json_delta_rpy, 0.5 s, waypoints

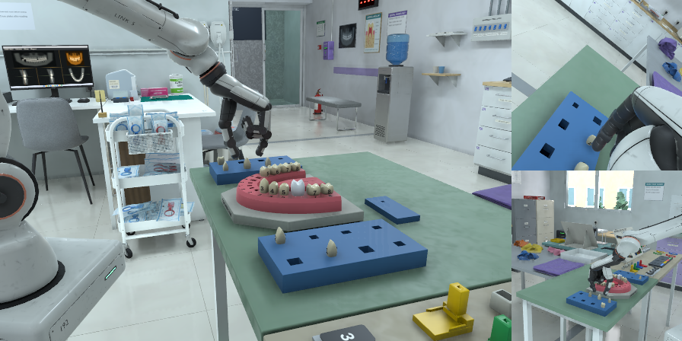R 434 388 77, 0 0 -100, 92 39 0, 23, tips 21 35 177, 21 98 178, 9 61 105, -14 57 94, -30 55 84. Base. Camera 571 -543 301, -12 95 -28, 99 12 -2

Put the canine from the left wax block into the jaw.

{"arm": {"position": {"x": 0.6, "y": -0.5, "z": -27.4}, "grip": 0.08, "thumb": {"thumb_x": 0.2, "thumb_y": 8.1, "thumb_z": 0.0}, "index": {"index_x": 0.3, "index_y": -10.2, "index_z": 0.2}, "middle": {"middle_x": 0.0, "middle_y": -0.1, "middle_z": 0.0}, "ring": {"ring_x": -0.1, "ring_y": 0.2, "ring_z": -0.7}, "little": {"little_x": 0.4, "little_y": 0.0, "little_z": -0.1}}}
